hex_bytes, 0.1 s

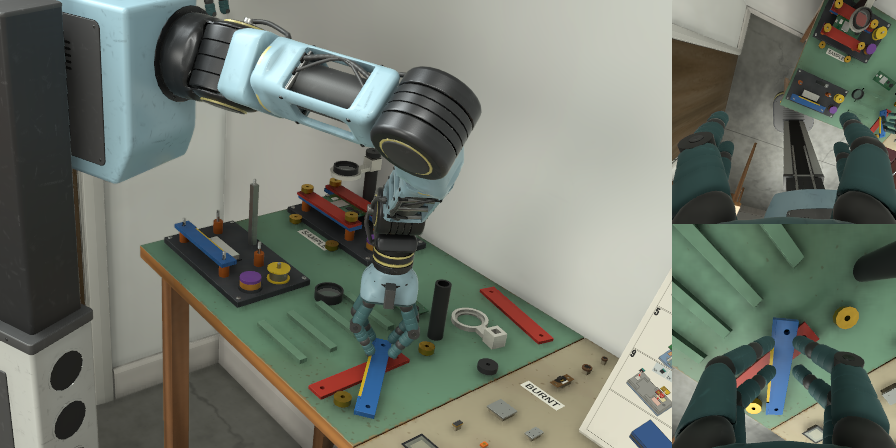R 129 719 1048, 0 100 0, 100 0 -7, 18, tips 18 -17 131, 19 17 131, -19 17 131, -19 -17 131. L -230 321 1449, 0 100 0, 86 0 -50, 112, tips 19 66 131, 19 -66 131, -19 -66 131, -19 66 131. Base. Camera 759, 4 45 89, 100 -8 0

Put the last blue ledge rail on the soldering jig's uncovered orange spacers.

7FE7FA82A800800800D7D800800800800800800800800800800800800800800800800800800000800800800800800800800800800800800800800800800
